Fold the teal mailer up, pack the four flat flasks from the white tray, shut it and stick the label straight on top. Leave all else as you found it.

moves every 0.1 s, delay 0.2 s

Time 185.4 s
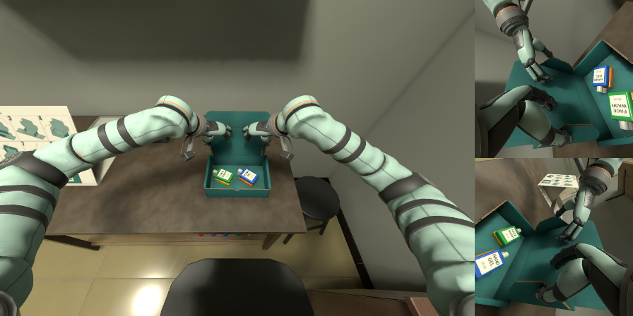C552 R519595343510593536408495539050t514508605i518570606m503571605e596582291 L484595343490593536408505460051t514492604i518429605m503428605e401567292 E500545

R515497500502483499500t500496500 L486496501502517500500t500519497i500485499m500485500
R511492501502483499500t499497500 L489492501501517500500t499515497i500490498
R510487500501484500500 L489485501501517501500t499507499
R515479497501485500500 L483477497501515500500
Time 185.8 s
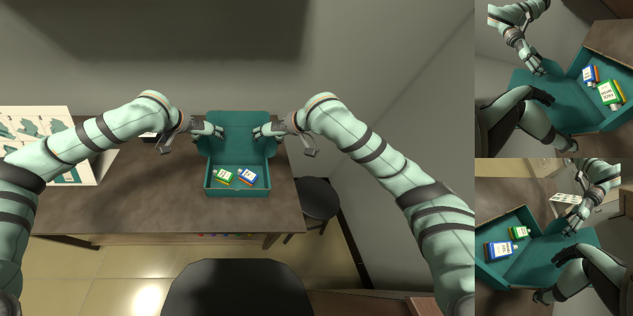C552 R527594344501591541401495512060t514504605i518576606m503576605e605581286 L476593344500592540401505489081t514509603i518412605m503412605e392565286 E500545

R524473494500488500500 L473474493501511500500
R536479491500494500500 L463480491500505500500
R542488490499500500500 L458488492499499500500
R533495493496506503500 L471493497497493498500
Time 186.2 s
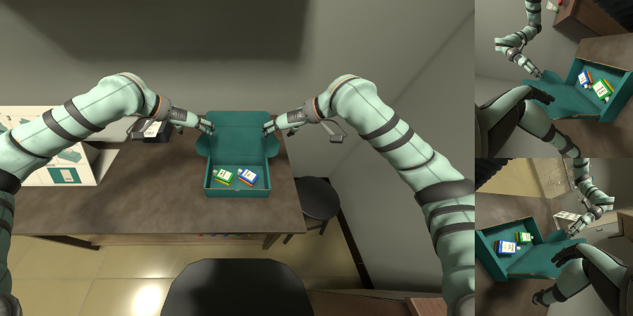C552 R538585342493591541400495495061t513503605i518576606m503576605e613574282 L464584342507591541400505505081t513511603i518415605m503410605e385559280 E500545

R519499499493511505500 L490495504495487495500
R508501503492514506500e502504496 L502496509494484494500
R501501505492515507500 L507496509494484495500
R498501504493514507500 L509496508495484495500
